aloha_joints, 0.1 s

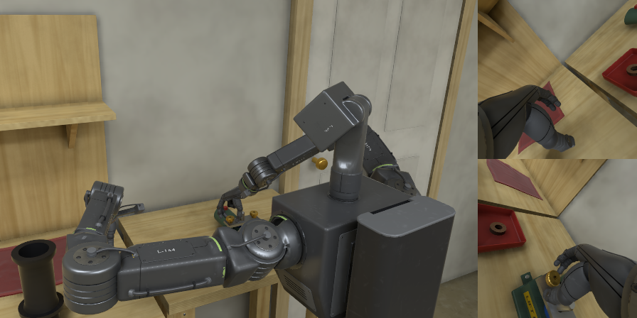R joints 114 26 -123 108 -116 44 -106, 533 -29 99, 1 0 -100, 91 41 1, 39, tips 13 15 104, 19 71 105, 6 62 105, -8 33 55, -18 33 50. L joints 124 85 -121 115 78 -58 27, 488 378 149, 0 0 -100, -99 11 0, 54, tips 13 -6 105, 20 -73 106, 5 -73 106, -8 -34 56, -18 -33 50. Torso joints 699. Base. Camera -557 687 777, 78 -53 -35, -55 -83 3
[2.164, 1.489, -2.104, 2.001, 1.360, -1.007, 0.471, 0.67, 0.013, -0.006, 0.105, 0.020, -0.073, 0.106, 0.005, -0.073, 0.106, -0.008, -0.034, 0.056, -0.018, -0.033, 0.050, 1.987, 0.458, -2.151, 1.893, -2.021, 0.770, -1.858, 0.49, 0.013, 0.015, 0.104, 0.019, 0.071, 0.105, 0.006, 0.062, 0.105, -0.008, 0.033, 0.055, -0.018, 0.033, 0.050, 0.699, 0.000, 0.000, 0.000]

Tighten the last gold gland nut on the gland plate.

[2.163, 1.489, -2.105, 1.998, 1.362, -1.005, 0.468, 0.67, 0.013, -0.006, 0.105, 0.020, -0.072, 0.106, 0.005, -0.072, 0.106, -0.009, -0.034, 0.055, -0.017, -0.033, 0.050, 1.986, 0.458, -2.151, 1.889, -2.016, 0.762, -1.874, 0.45, 0.013, 0.017, 0.104, 0.020, 0.068, 0.105, 0.006, 0.062, 0.106, -0.008, 0.034, 0.054, -0.018, 0.033, 0.050, 0.699, 0.000, 0.000, -0.001]
